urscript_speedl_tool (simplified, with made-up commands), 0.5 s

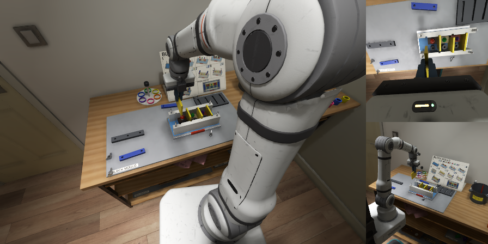R -19 430 486, -3 100 9, 95 0 30, 7. Base. Camera 678, 0 77 63, 100 0 0

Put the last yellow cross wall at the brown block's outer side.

speedl(in_tool([-0.005, 0.000, 0.052, 0.00, 0.00, 0.00]), a=5)
rq_move(255)
set_base([0.000, 0.000, 0.000])
